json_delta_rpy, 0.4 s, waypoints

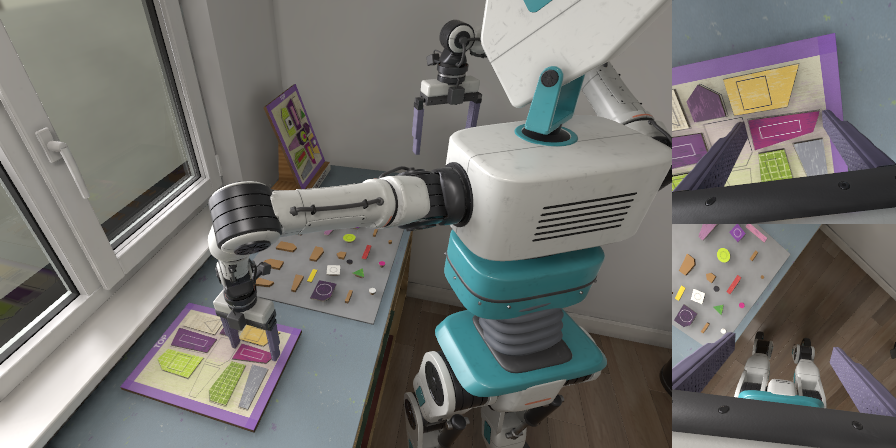R 370 40 1151, 0 0 -100, 0 -100 0, 128. L 132 586 794, 0 0 -100, -53 -85 0, 101. Base. Camera -491 485 1590, 80 -14 -59, -21 -98 -4

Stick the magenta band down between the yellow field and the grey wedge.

{"right": {"position": {"x": 0.0, "y": 0.1, "z": 0.0}}, "left": {"position": {"x": -3.2, "y": 8.7, "z": 2.0}, "rotation": {"roll": 0.0, "pitch": 0.0, "yaw": 0.1}}, "base": {"forward": 0.0, "left": -0.1, "turn_left": 0.0}}
